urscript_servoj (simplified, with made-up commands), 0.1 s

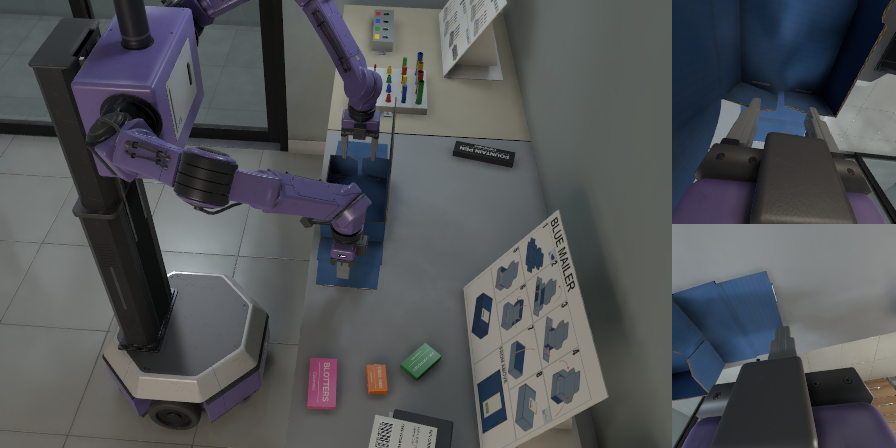R joints 116 40 36 96 -51 -64 61, 516 -267 57, -2 0 -100, -10 -100 0, 0. L joints 123 9 27 90 -26 -53 -38, 530 127 80, 0 0 -100, -100 2 0, 65. Torso joints 756. Base. Camera 552 -1223 1175, -4 70 -71, 100 7 2
right: servoj([2.0318, 0.7023, 0.6265, 1.6697, -0.8873, -1.1225, 1.0702])
right: rq_move(255)
left: servoj([2.1527, 0.1523, 0.4790, 1.5734, -0.4505, -0.9217, -0.6614])
left: rq_move(79)
set_torso([0.756])
set_base([0.000, 0.000, 0.0000])

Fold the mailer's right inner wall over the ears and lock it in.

right: servoj([1.9358, 0.6916, 0.6074, 1.6075, -0.9592, -1.0178, 1.0228])
left: servoj([2.1448, 0.1468, 0.4733, 1.5740, -0.4592, -0.9052, -0.6578])
left: rq_move(78)
set_base([0.000, 0.000, -0.0003])
